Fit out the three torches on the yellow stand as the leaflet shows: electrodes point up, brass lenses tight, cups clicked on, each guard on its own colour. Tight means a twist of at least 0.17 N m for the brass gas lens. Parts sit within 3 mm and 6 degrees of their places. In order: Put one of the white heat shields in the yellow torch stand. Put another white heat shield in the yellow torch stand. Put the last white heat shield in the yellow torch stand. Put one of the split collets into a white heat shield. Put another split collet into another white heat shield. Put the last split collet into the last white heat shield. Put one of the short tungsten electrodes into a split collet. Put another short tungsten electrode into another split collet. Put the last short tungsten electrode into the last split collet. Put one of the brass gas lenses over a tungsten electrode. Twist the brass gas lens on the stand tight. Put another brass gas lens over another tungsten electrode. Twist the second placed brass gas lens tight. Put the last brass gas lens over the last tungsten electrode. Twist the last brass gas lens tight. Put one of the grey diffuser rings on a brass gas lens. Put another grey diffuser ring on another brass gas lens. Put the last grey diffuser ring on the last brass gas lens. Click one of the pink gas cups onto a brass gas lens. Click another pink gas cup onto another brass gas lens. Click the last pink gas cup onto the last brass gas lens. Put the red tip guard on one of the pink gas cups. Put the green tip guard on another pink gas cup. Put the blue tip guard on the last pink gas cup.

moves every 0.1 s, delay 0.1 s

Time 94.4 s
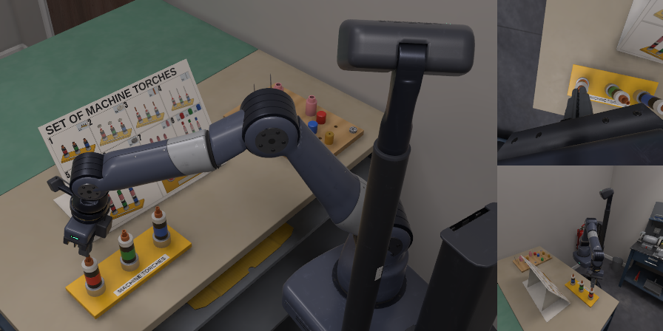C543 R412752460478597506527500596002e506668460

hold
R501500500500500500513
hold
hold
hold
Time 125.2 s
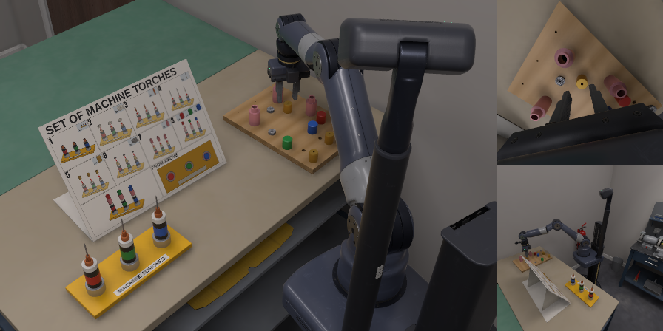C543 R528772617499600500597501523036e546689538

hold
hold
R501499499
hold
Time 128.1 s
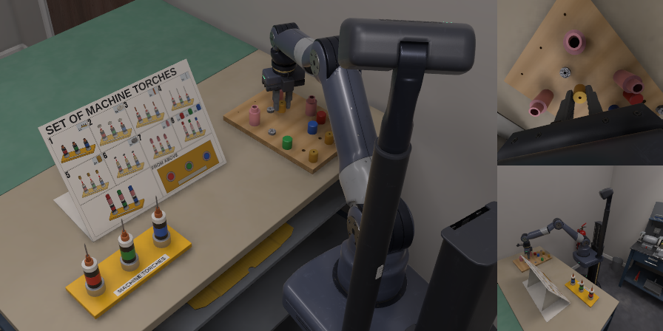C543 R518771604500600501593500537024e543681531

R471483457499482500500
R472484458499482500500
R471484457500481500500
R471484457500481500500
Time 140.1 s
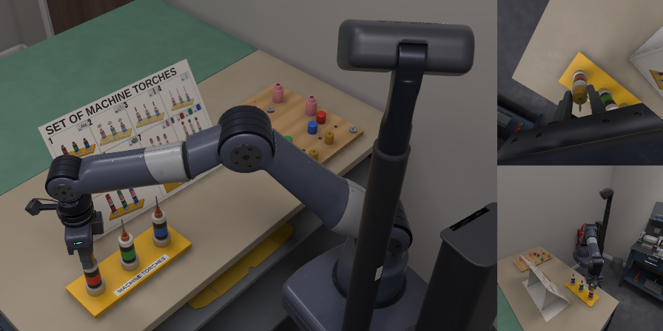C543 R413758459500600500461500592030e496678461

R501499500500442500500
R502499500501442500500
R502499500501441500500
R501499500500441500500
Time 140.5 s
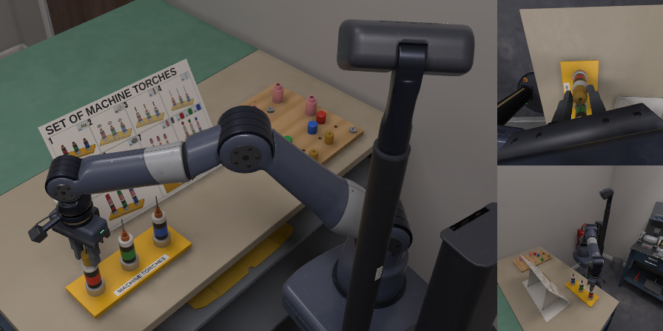C543 R413758459500600500404500528030e496678461

R501499501500441500500
R501499501501441500500
R501499500501441501500
R501500499500441500500
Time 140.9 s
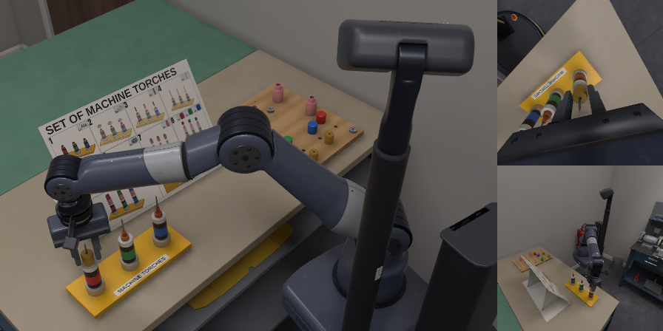C543 R413758459500600500425500434030e496678461

R502499500500440500500
R501499501500445500500
R501499501500466500500
hold
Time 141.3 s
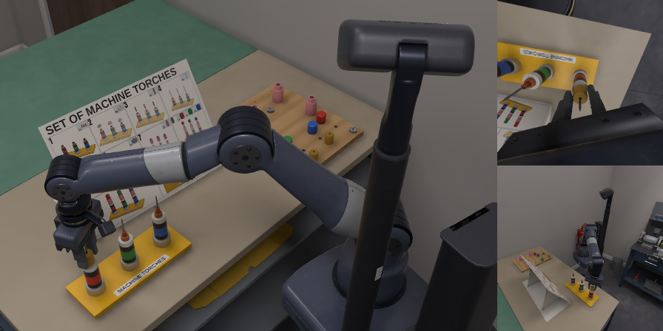C543 R413758459501600500478500402030e495679461

hold
hold
R501499500500525501487
R501499500500550501500
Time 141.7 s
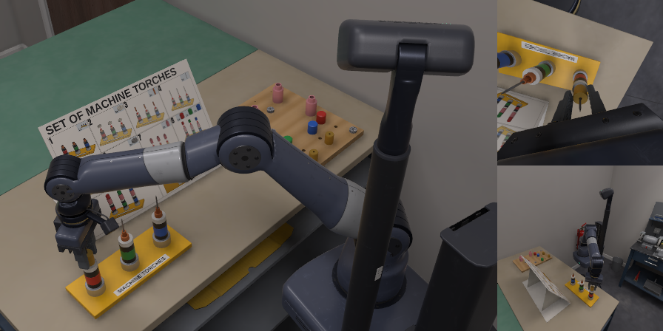C543 R413758459500600500456500410024e495678461

R502499500500558500500
R501499500499559500500
R501499500499559500500
R501499500499560500491
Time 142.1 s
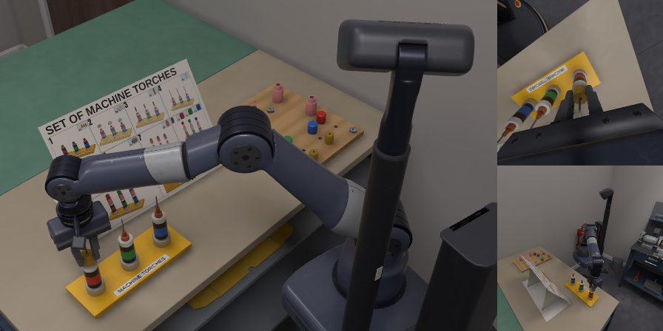C543 R413758459500600500406500467024e496678461

R501499500500560500500
R501499500499559500500
R501499500499558500500
R501499500500559500500
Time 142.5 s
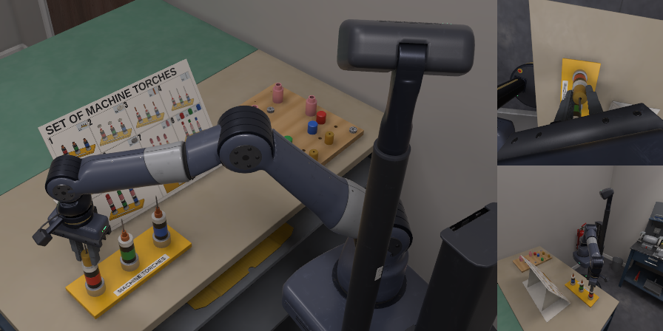C543 R413758459500600500415500553024e496678461

R501499500500559500500
R501499500499559501500
R501499500499559501500
R501499500499559500500
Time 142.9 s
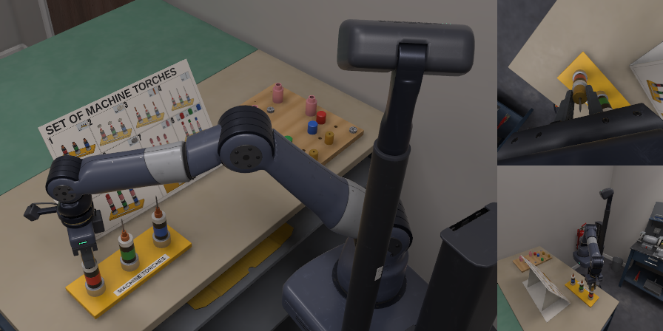C543 R413758459500600500489500599024e496678461

R501499500499559500500
R501499500499559500500
R501499500499559500500
R501499501499558501500
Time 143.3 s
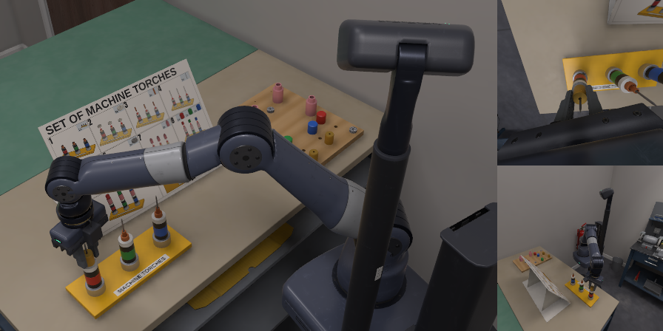C543 R413758459500600500578499563024e496678461

R501499501499559501500
R501499501499560501500
R501499501499560501500
R501499501500559501500
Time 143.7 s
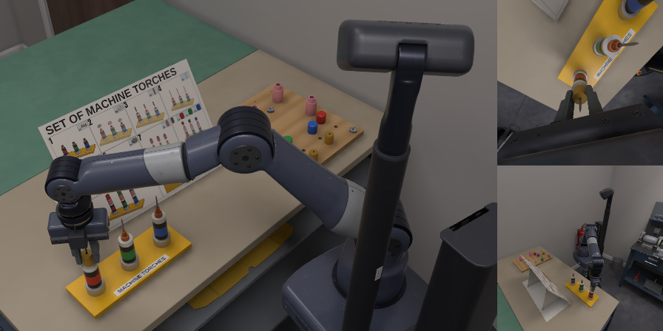C543 R413758459500600500597500478024e496678461

R501499501500559500500
R501499501500559500500
R501499501500560501500
R501499501500554501500
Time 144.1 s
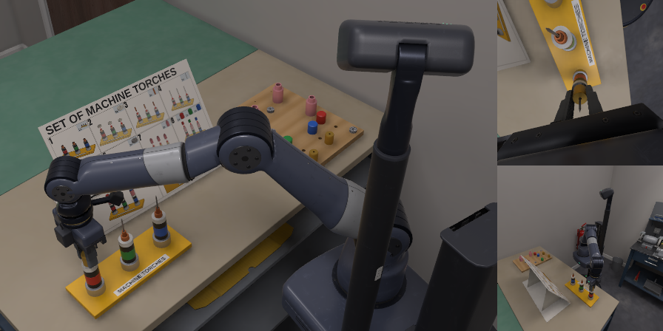C543 R413758459500600500553500415024e495678461

R501499501500533500500
R501499501500512500500
hold
hold
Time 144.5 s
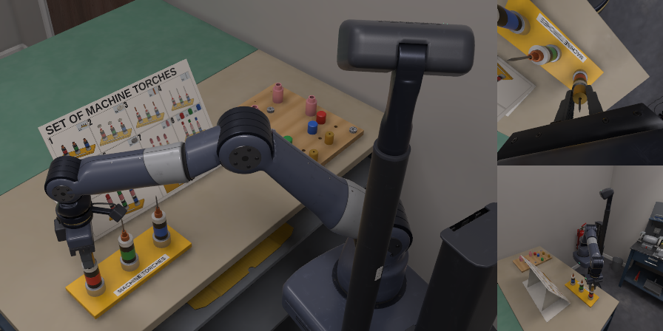C543 R413758459500600500525500403024e495678461

R501499500500475500510
R501499500500450500506
R502499500500441500500
R502500500500441500500
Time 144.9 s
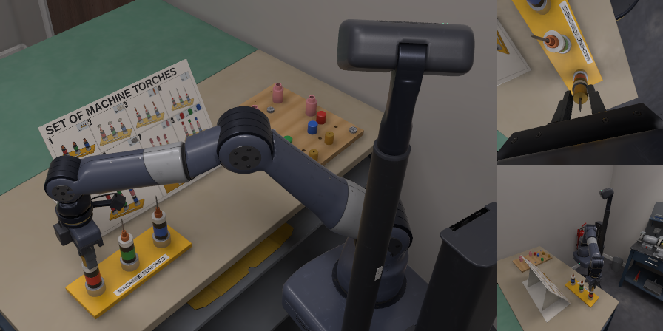C543 R413758459500600500575500434030e495678461

R501499500500441500500
R501499500501440500500
R501499500501441501500
R501499500500441500500
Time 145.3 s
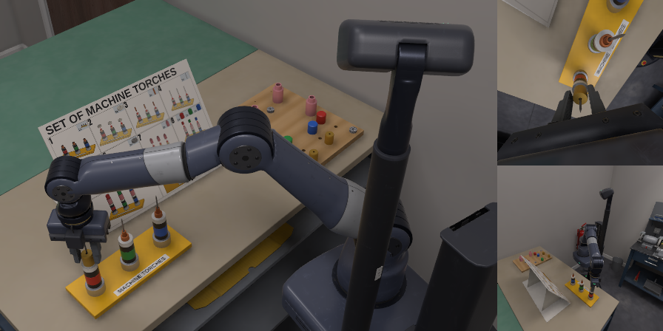C543 R413758459500600501599500517030e496678461

R501499500500441500500
R501500500500441500500
R501499500500441500500
R501499500501441500500
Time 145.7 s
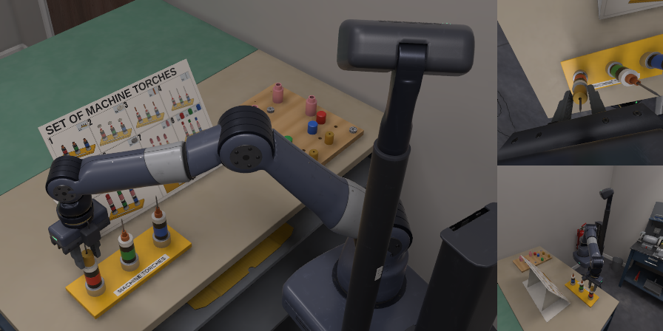C543 R413758459500600500548500588030e496678461

R501499500501442500500
R501499500500440500500
R501500500500440500500
R502500500501441500500
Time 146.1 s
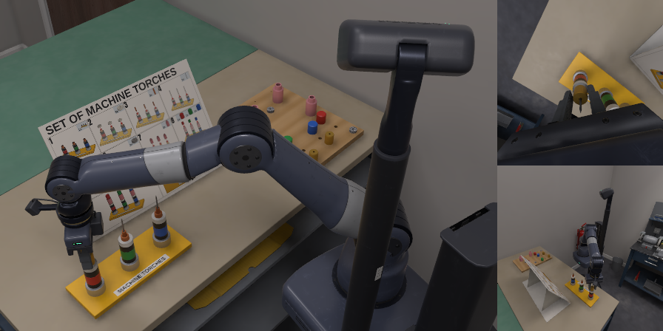C543 R413758459500600499462500593030e496678461

R502499500501441500500
R501499500500441500500
R501499501500441500500
R501499501501441500500
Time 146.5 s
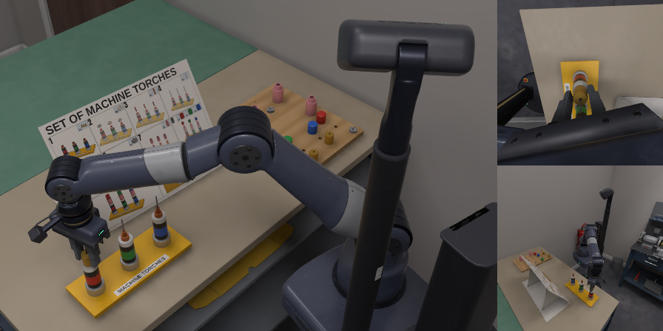C543 R413758459500600499404501529030e495678461

R501499500501440500500
R501499499500442500500
R501499500500442500500
R501499501500442501500
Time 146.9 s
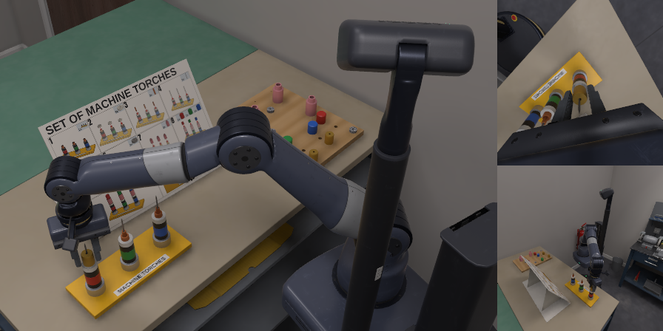C543 R413758459501600500417500444030e495679461

R502499500500440501500
R502499500501445500500
R501499500501466500500
hold
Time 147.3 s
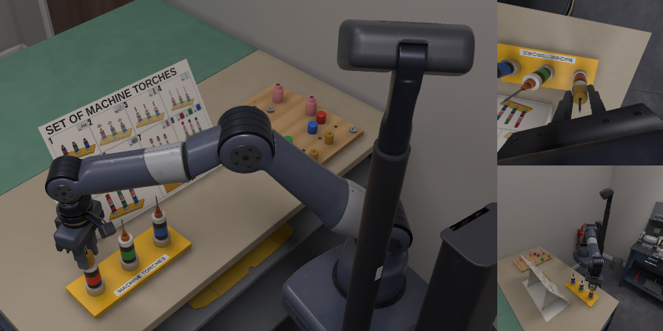C543 R413758459500600500478500402030e496678461

hold
hold
R501500500499525500487
R501500500499550500500
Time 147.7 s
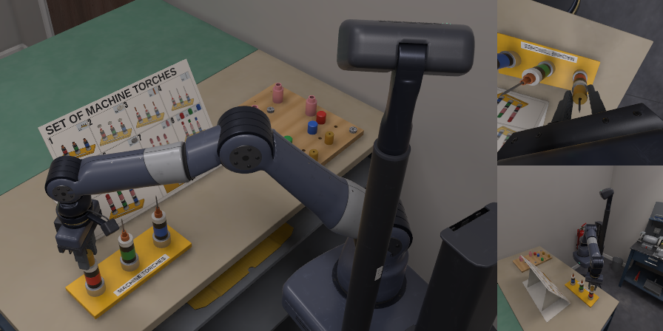C543 R413758459500600500466500406026e495678461

R501499500500559500500
R501499500500559500500
R501499500499560500500
R501499500499559500500
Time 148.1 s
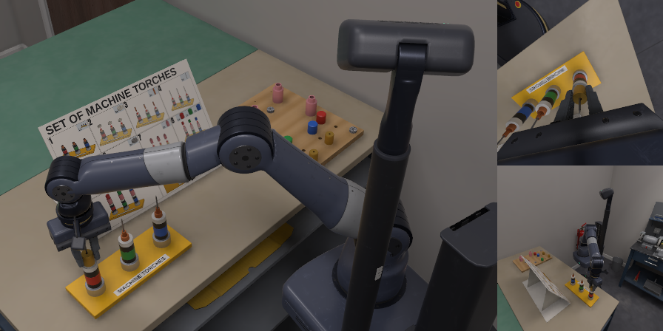C543 R413758459500600500405500469024e495678461

R501499500500558500490
R501499500500558500500
R501499500499560501500
R501499500499560501500
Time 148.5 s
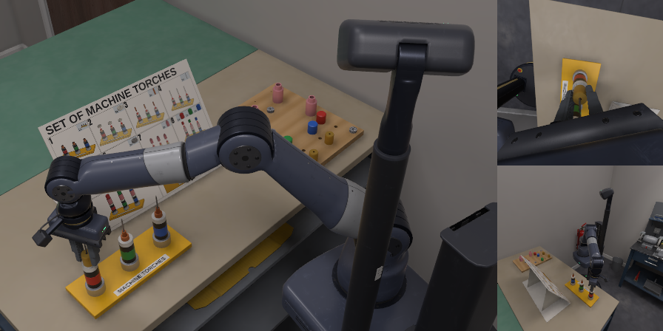C543 R413758459500600500422500563024e496678461

R501499500499558500500
R501499500500559500500
R501499500500559500500
R501499500499558500500
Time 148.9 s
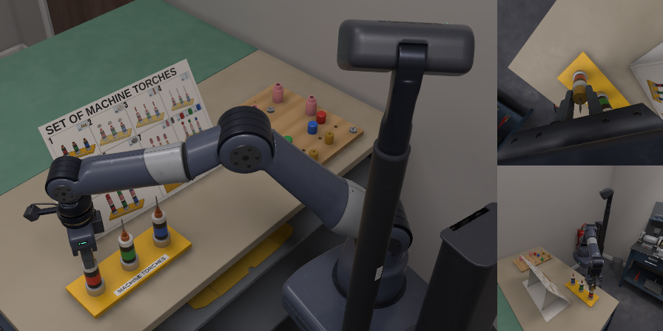C543 R413758459500600500489500599024e495678461

R501499500499559501500
R501499500499559501500
R501500500499560501500
R501500500499560500500
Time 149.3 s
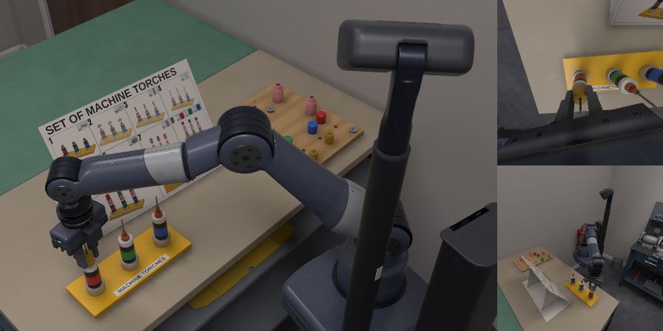C543 R413758459500600501571500571024e496678461

R501500500499559501500
R501500500499559501500
R501500500499559501500
R501500500499559501500
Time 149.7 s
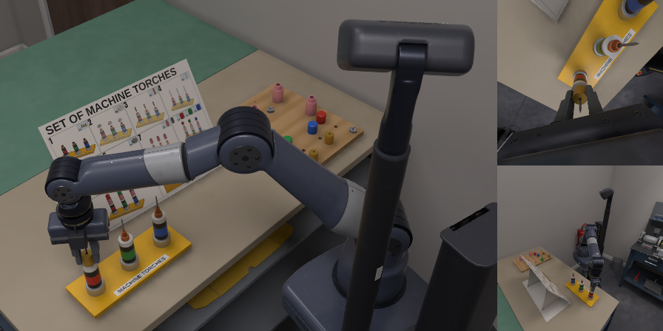C543 R413758459500600500599500490024e495678461

R501500500499559501500
R501500500499559501500
R501500500500560500500
R501500500500555500500
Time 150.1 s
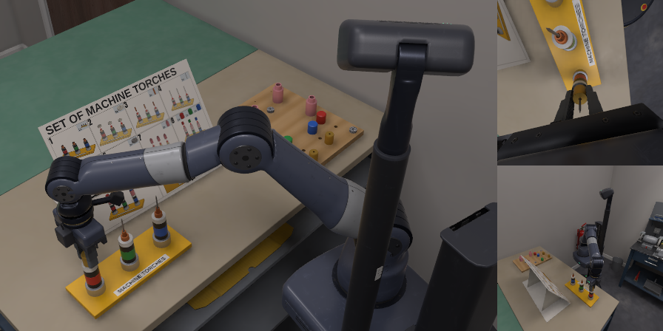C543 R413758459500600500554500416024e495678461

R501500500500535500500
hold
hold
hold
